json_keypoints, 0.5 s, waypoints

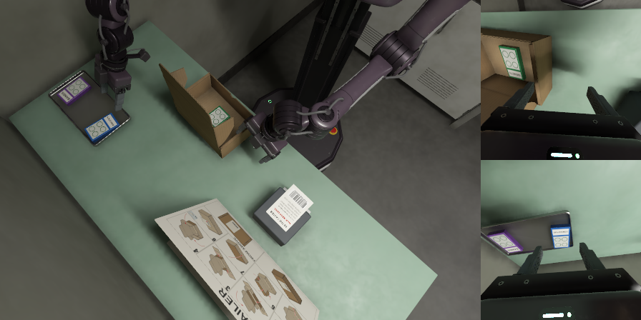R 523 -499 115, 43 -17 -88, 38 92 1, 69. L 448 -62 87, 12 -34 -93, 36 89 -28, 100. Base. Camera 768 60 902, -30 -15 -94, -47 88 1
{"right": {"points": [470.4, -478.5, 221.0, 505.6, -540.6, 114.7, 539.5, -458.1, 115.3]}, "left": {"points": [433.1, -20.8, 198.4, 469.4, -8.1, 69.8, 426.3, -115.1, 103.2]}, "base": [0.0, 0.0, 0.000]}

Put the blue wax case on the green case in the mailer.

{"right": {"points": [525.1, -498.8, 180.2, 558.7, -562.4, 74.3, 595.1, -481.0, 74.5]}, "left": {"points": [433.1, -20.9, 198.3, 469.4, -8.2, 69.7, 426.3, -115.3, 103.1]}, "base": [0.0, 0.0, 0.001]}
